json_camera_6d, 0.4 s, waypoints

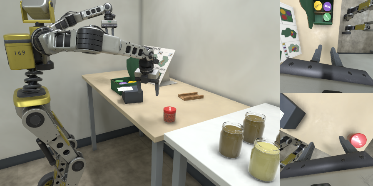R 43 -6 1025, 9 82 57, 92 15 -35, 82. L -219 -411 1503, 6 99 13, -95 9 -29, 29. Base. Camera 1250, 0 -95 -32
{"right": {"position": [0.043, -0.006, 1.025], "rotation": [0.372, -0.557, 0.743, 0.924, 0.147, -0.352], "gripper": 0.082}, "left": {"position": [-0.219, -0.411, 1.503], "rotation": [0.295, 0.104, -0.950, -0.954, 0.094, -0.286], "gripper": 0.029}, "base": [0.000, 0.000, 0.000]}

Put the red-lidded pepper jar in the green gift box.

{"right": {"position": [0.112, 0.019, 0.958], "rotation": [0.289, -0.619, 0.731, 0.952, 0.107, -0.285], "gripper": 0.086}, "left": {"position": [-0.219, -0.411, 1.503], "rotation": [0.295, 0.104, -0.950, -0.954, 0.094, -0.286], "gripper": 0.029}, "base": [0.000, 0.000, 0.000]}
